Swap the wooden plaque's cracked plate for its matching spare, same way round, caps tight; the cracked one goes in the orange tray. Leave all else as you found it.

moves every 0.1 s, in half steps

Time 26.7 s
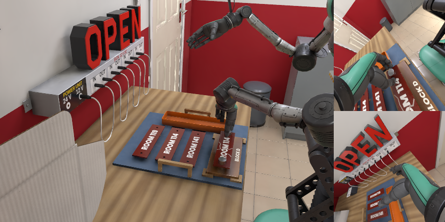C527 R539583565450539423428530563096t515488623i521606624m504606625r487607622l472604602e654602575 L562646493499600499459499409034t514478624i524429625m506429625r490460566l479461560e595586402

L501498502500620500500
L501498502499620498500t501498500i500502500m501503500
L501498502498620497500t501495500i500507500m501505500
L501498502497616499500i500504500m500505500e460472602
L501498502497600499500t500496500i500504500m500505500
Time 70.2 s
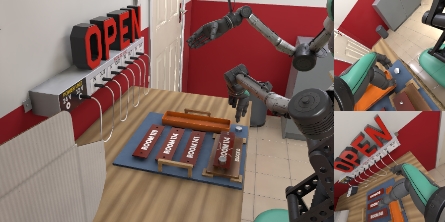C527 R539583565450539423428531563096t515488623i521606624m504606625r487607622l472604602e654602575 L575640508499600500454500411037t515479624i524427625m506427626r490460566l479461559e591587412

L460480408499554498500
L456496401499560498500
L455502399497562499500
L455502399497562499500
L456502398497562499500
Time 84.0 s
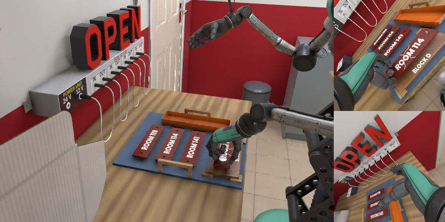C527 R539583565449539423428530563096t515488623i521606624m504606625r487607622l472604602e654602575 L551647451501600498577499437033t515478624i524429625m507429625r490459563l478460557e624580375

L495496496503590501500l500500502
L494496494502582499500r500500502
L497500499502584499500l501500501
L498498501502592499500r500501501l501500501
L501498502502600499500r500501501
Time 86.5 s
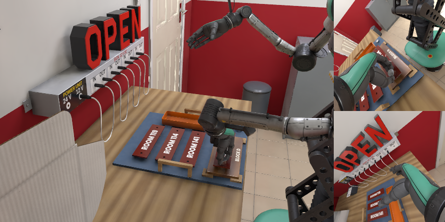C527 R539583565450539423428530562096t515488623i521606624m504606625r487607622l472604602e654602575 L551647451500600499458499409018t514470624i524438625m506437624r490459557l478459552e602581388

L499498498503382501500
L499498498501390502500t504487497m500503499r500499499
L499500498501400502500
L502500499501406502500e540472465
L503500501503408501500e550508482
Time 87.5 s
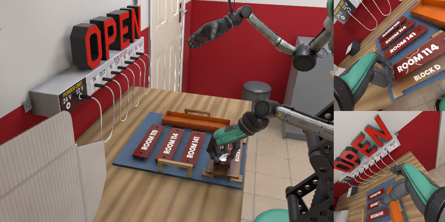C527 R539583565450539423428530563096t515488623i521606624m504606625r487607622l472604602e654602575 L551647451501600500598499481018t515470624i524437625m506437624r489457556l478458551e633592382

L500500500498380501500
L501500502498382501500
L501500502498398501500e496556619
L499500503497420499500t502490498i499507498
L499500503497452499500t501496499i500503499m500501499
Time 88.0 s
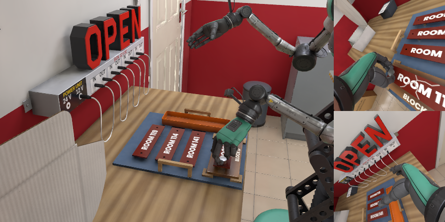C527 R539583565450539423428530563096t515488623i521606624m504606625r487607622l472604602e654602575 L550647450500600500578500563018t516470624i524437625m506437624r489457556l478458551e637610411

L499500503499484498500t500501500i500499500m500499500
L501500502499522498500i500498500m500499500
L500498500500552500500t501502500i500498500m500498500
L502498499500582500500t501502500i500498500m500498500e508462403
L501500497500604500500t500505500i500494500m500495500r500500501l500500501
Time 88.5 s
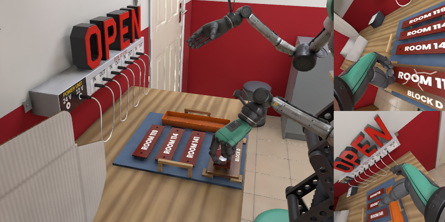C527 R539583565450539423428531563096t515488623i521606624m504606625r487607622l472604602e654602575 L551646451500600499596500529024t516473624i524434626m506434624r489457556l478458551e637607404

L501500497500616500500i500494500m500495501r500502504l501502503
L499498498502618499500m500496501r500501503l501502505
L500496500502618499500r500502506l500501504
L498496501503614501500t499501500m500499500l500500502
L497496499503604501500m500499500r500500504l500500502
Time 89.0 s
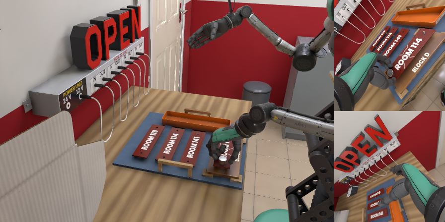C527 R539583565449539423428530563096t515488623i521606624m504606625r487607622l472604602e654602575 L551647451500600499574499433033t515477624i524429626m506429625r490460563l478460556e627584376

L495496496502594499500r500500502
L496498493500588500500r500500502l501500502
L498498497500592500500r500500502
L500498500502600499500l501500501
L500498504503608498500l500500501
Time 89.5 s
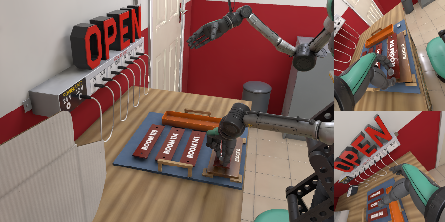C527 R539583565450539423428530563096t515488623i521606624m504606625r487607622l472604602e654602575 L551646450500600499500499400034t515477624i524429626m506429625r490460566l479460559e614577377

L500500504501614497500
L500500504499618498500l500501501
L499500503499620498500i499502500m500501500
L501500502499620498500t500494500i499506500m500505500e426498579
L501498502497618499500t500491500i500506500
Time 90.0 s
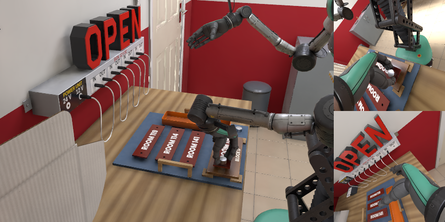C527 R539583565449539423428530563096t515488623i521606624m504606625r487607622l472604602e654602575 L551647451500600501414501448028t515475624i523432626m506431625r490460566l478461560e597583395

L500498500497604499500t500497500i500506500m500505500
L500500500497584499500t500503500i500505500m500505500
L500500500497552499500t500499500i500501500m500501500e477488525
L500498500498522501500t500492499i500503499m500502499r500500499l501499499
Lt501486497i499505498m500503498r500500497l501500497
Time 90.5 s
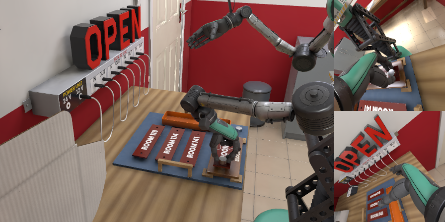C527 R539583565450539423428531563096t515488623i521606624m504606625r487607622l472604602e654603575 L551646451500600500400500496020t515472624i524437625m506436625r490460565l479461559e588580405

Lt501490498i499504499m500503499l501500497
L502500499t501489497i499505498m500503499r500500497l501500497
L502500499498478501500i499506498r500500497l501499497
L502500499500450500500
L502500499500420500500t502488497i499507498m500503499r500500497l500500498
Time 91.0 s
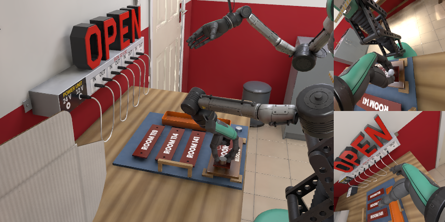C527 R539583565450539423428531563096t515488623i521606624m504606625r487607622l472604602e654603575 L551647451500600500403500474018t514471624i523437625m506438624r490460561l479460554e590581403

L501500497500398500500t503486496m500504499l500500498
L501500497500384500500r500499497l500500498
L501500497503380501500l500499498e567486417
L501500497503380501500i499507498r500499498
L501500497501380502500
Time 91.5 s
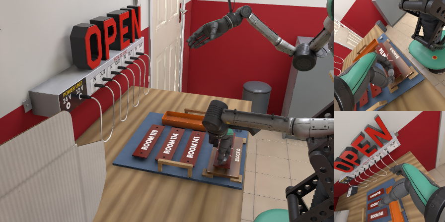C527 R539583565450539423428530563096t515488623i521606624m504606625r487607622l472604602e654602575 L550647451500600499470500405018t513470624i524437625m507437624r490459557l478459552e604579385

L501500497501388502500
L501500497501398502500t504487497m499505498r500499499l500499499
L501500497501404502500
L502500499501408502500e542490473
L504500502503410501500e561538494
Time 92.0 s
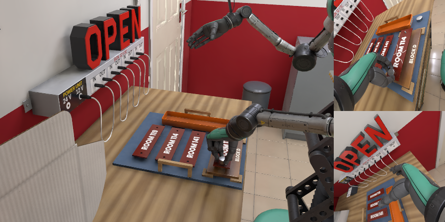C527 R539583565450539423428531562096t515488623i521606624m504606625r487607622l472604602e654602575 L551647451501600499554499416017t514469624i524436625m506438624r490458556l478458551e616572373

L504500502503404501500e575574516
L503500501500396500500
L501500502498390501500
L501500502498384501500
L501500502498380501500
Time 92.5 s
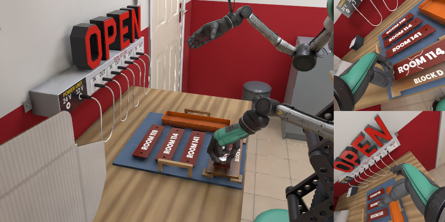C527 R540583565450539423428530563096t515488623i521606624m504606625r487607622l472604602e654602575 L551647450501600501600499493017t514470624i524437625m506438624r490458556l478458551e633594384

L501500502498380501500t505487497i499509498r499499499
L499500503498390501500
L499500503498408501500
L499500503497438499500t502493498i499504499m500502499
Lt500499500i500499500m500499500r501500500
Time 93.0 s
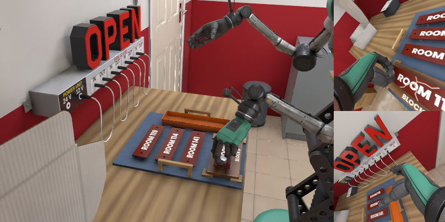C527 R539583565450539423428530563096t515488623i521606624m504606625r487607622l472604602e654602575 L550646450500600501576499565018t514470624i524437626m506438624r490457556l478458551e636610412

L499500503498506501500t500501500i500499500m500499500e496496489
L500500500498540501500t500501500i500498500m500498500
L499500498500572500500t501502500i500498500m500498500
L499498498500596500500t500502500i500497500m500497500
L501498497500612500500t501506500i500494500m500494501r500502504l500501503
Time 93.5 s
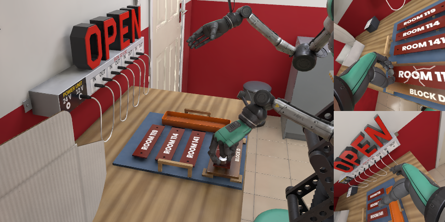C527 R539583565450539423428530563096t515488623i521606624m504606625r487607622l472604602e654602575 L550647451500600499599500517025t514473625i525433626m506434624r491457556l478458551e636605398

L502498499500618500500r499501503e471404376
L500496500502618499500i499496500r499502507l501502506
L500496500502616499500t500501500m501498500l500501504
L497496499503608501500r500500504l500500503
L496496498503598501500r500500502l500500502
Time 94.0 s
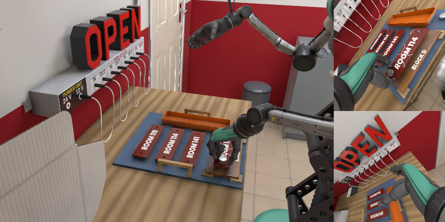C527 R539583565449539423428530563096t515488623i521606624m504606625r487607622l472604602e654602575 L551647451500600499567499426034t515478625i524428626m507429625r490460564l478460557e624579374

L495496496502590499500r500500502
L496498498502590499500r500500502
L498500501502596499500l501500501
L499500503502604499500
L500498504502612499500
